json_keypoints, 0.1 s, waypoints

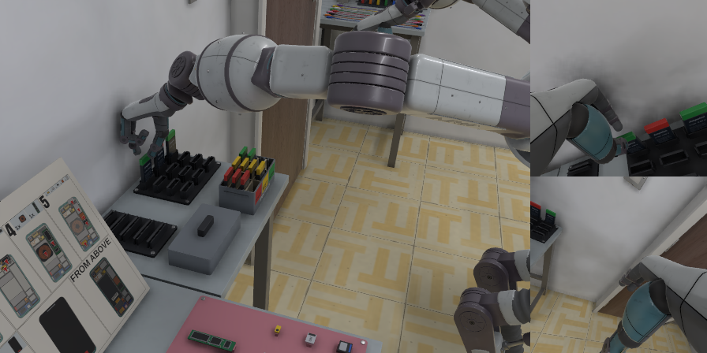R 601 -5 240, 0 0 -100, 100 0 0, 119, tips 21 -14 152, 30 130 154, 6 130 155. L 919 535 108, 9 4 -100, -91 -40 -10, 5, tips 22 -40 153, 24 -77 155, 9 -55 93. Base. Camera 84 1313 738, 45 -72 -53, -83 -55 4
{"right": {"points": [600.8, -5.0, 360.3, 531.3, -4.9, 240.3, 670.3, -5.0, 240.2], "thumb": [21.3, -13.5, 151.9], "index": [30.0, 129.6, 153.6], "middle": [5.7, 130.3, 154.5]}, "left": {"points": [908.0, 531.1, 227.0, 907.7, 530.3, 106.3, 930.3, 540.4, 108.8], "thumb": [21.5, -40.3, 152.6], "index": [23.7, -76.7, 154.6], "middle": [8.5, -54.5, 93.1]}, "base": [0.0, 0.0, 0.000]}

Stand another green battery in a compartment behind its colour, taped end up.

{"right": {"points": [601.2, -4.9, 360.0, 531.6, -4.8, 240.1, 670.6, -5.0, 239.9]}, "left": {"points": [909.4, 531.4, 219.6, 909.3, 530.8, 99.0, 931.5, 541.0, 101.4], "thumb": [21.2, -40.5, 152.6], "index": [23.5, -75.9, 154.6], "middle": [8.4, -54.5, 91.8]}, "base": [0.6, 1.2, 0.000]}
